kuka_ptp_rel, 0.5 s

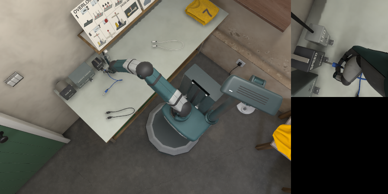R joints 79 48 92 20 123, 203 -630 41, 61 -48 -64, -70 6 -71, 2, tips 18 33 107, 19 57 108, 6 45 63. Torso joints 612. Base. Camera 444 110 1583, -20 -23 -95, -72 69 -2

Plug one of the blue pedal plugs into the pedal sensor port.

PTP_REL {A1 0.02, A2 0.25, A3 -0.47, A4 0.22, A5 -0.02}
GRIP(0.0)
SET_middle({middle_x 0.0, middle_y 0.0, middle_z 1.1})
